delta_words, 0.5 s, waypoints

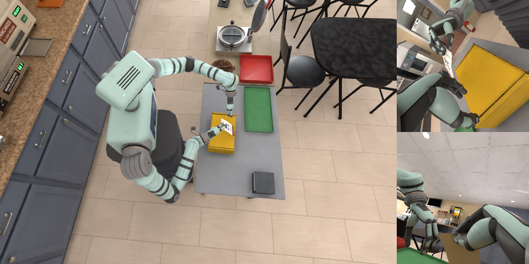R 110 969 437, 60 43 67, 65 -75 -10, 0, tips 12 33 104, 18 41 105, 4 45 104. L 167 1025 552, 17 98 -3, 5 2 100, 42, tips 13 -12 105, 18 -66 105, 4 -67 105. Base. Camera 1171, -3 93 38, 100 3 0

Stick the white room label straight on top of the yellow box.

R left 7 down 12 away 13 tipaway 0t501503499i499496498m500498499 L right 0t500501500i500500500m500499500 B500500500
